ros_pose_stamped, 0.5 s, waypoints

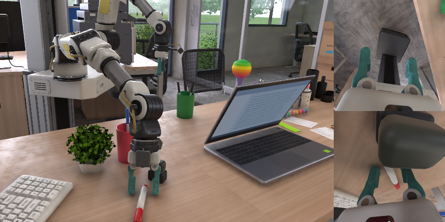R 483 -619 766, 6 -28 -96, 99 17 1, 40. L 351 120 906, 0 0 -100, 0 -100 0, 72. Camera 651 -1212 1171, -19 93 -32, 98 21 3
right_pose: {position: {x: 0.4827, y: -0.6188, z: 0.7663}, orientation: {x: 0.640, y: 0.755, z: -0.089, w: 0.113}}
right_gripper: {position: 0.0400}
left_pose: {position: {x: 0.3506, y: 0.1200, z: 0.9059}, orientation: {x: -1.000, y: 0.000, z: 0.001, w: 0.001}}
left_gripper: {position: 0.0720}

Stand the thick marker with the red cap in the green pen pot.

right_pose: {position: {x: 0.4822, y: -0.6193, z: 0.7640}, orientation: {x: 0.640, y: 0.755, z: -0.084, w: 0.112}}
right_gripper: {position: 0.0000}
left_pose: {position: {x: 0.3507, y: 0.1199, z: 0.9058}, orientation: {x: -1.000, y: 0.000, z: 0.000, w: 0.001}}
